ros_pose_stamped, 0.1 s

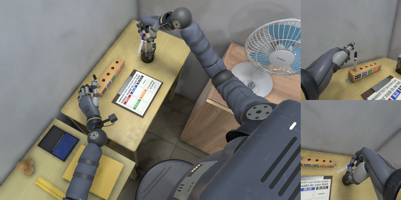R 625 -323 227, 19 23 -95, 98 -11 17, 2, tips 19 33 107, 18 57 109, 6 44 65, -10 41 58, -21 40 52. L 619 -36 103, 46 -70 -54, -83 -13 -54, 0, tips 65 -96 79, 23 -69 99, 5 -72 105, -12 -67 99, -31 -60 85. Base. Camera 192 112 869, 28 -34 -90, -72 -70 4
right_pose: {position: {x: 0.6251, y: -0.3232, z: 0.2269}, orientation: {x: -0.731, y: -0.666, z: -0.149, w: 0.021}}
right_gripper: {position: 0.0022}
right_thumb: {thumb_x: 0.0187, thumb_y: 0.0331, thumb_z: 0.1071}
right_index: {index_x: 0.0183, index_y: 0.0570, index_z: 0.1087}
right_middle: {middle_x: 0.0064, middle_y: 0.0437, middle_z: 0.0650}
right_ring: {ring_x: -0.0095, ring_y: 0.0407, ring_z: 0.0576}
right_little: {little_x: -0.0212, little_y: 0.0402, little_z: 0.0525}
left_pose: {position: {x: 0.6187, y: -0.0357, z: 0.1035}, orientation: {x: 0.582, y: -0.657, z: 0.475, w: 0.069}}
left_gripper: {position: 0.0000}
left_thumb: {thumb_x: 0.0649, thumb_y: -0.0957, thumb_z: 0.0794}
left_index: {index_x: 0.0226, index_y: -0.0695, index_z: 0.0992}
left_middle: {middle_x: 0.0050, middle_y: -0.0715, middle_z: 0.1045}
left_ring: {ring_x: -0.0123, ring_y: -0.0667, ring_z: 0.0992}
left_little: {little_x: -0.0306, little_y: -0.0597, little_z: 0.0853}
base: {forward: 0.0000, left: 0.0000, turn_left: 0.000}

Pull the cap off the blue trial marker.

right_pose: {position: {x: 0.6205, y: -0.3059, z: 0.2299}, orientation: {x: -0.718, y: -0.661, z: -0.202, w: 0.086}}
right_gripper: {position: 0.0000}
right_thumb: {thumb_x: 0.0181, thumb_y: 0.0465, thumb_z: 0.0995}
right_index: {index_x: 0.0214, index_y: 0.0432, index_z: 0.0998}
right_middle: {middle_x: 0.0064, middle_y: 0.0447, middle_z: 0.0632}
right_ring: {ring_x: -0.0101, ring_y: 0.0413, ring_z: 0.0570}
right_little: {little_x: -0.0210, little_y: 0.0406, little_z: 0.0518}
left_pose: {position: {x: 0.6185, y: -0.0382, z: 0.1048}, orientation: {x: 0.582, y: -0.657, z: 0.475, w: 0.069}}
left_thumb: {thumb_x: 0.0645, thumb_y: -0.0957, thumb_z: 0.0802}
left_index: {index_x: 0.0228, index_y: -0.0702, index_z: 0.0994}
left_middle: {middle_x: 0.0050, middle_y: -0.0720, middle_z: 0.1046}
left_ring: {ring_x: -0.0128, ring_y: -0.0675, ring_z: 0.0998}
